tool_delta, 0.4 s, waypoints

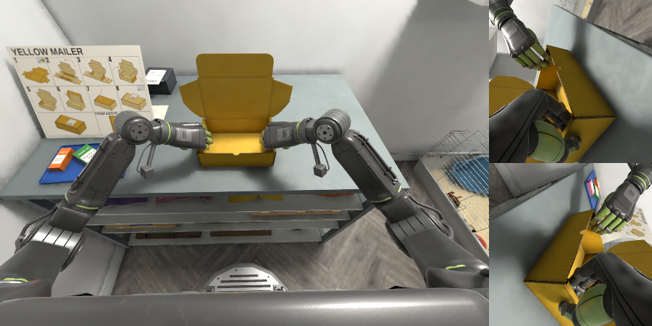R 92 473 414, -2 84 55, -100 0 -2, 5, tips 15 35 124, 22 54 125, 4 55 125, -13 54 122, -28 51 109. L -147 473 412, 0 84 54, -100 0 0, 5, tips 15 -38 124, 21 -58 125, 4 -59 125, -12 -58 122, -27 -56 109. Base. Head -1 54. Camera 535, 0 81 59, 100 0 0

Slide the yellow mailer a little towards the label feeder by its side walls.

R502499497500500500495t501514495i499492497m500496499r501496499l500501500 L503500497500500500495t501489497i500506498m500505498r500504499l500500500 B498500500
